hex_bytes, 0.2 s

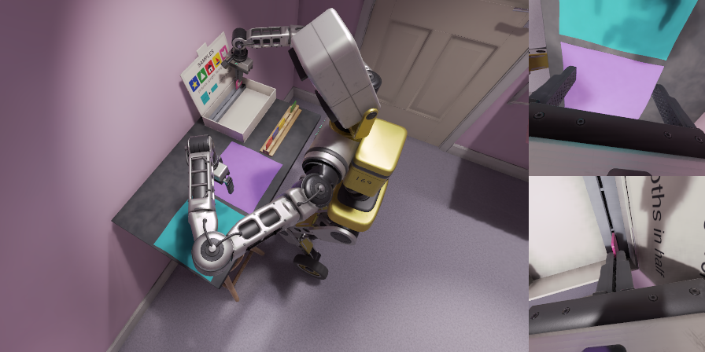R -151 853 1000, -14 99 8, -86 -16 48, 2. L -194 794 423, 0 100 0, -87 0 50, 110. Base. Camera 933, -3 87 49, 100 4 0

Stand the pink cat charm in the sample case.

80480383980A803801F8E800800800800800800000800800800
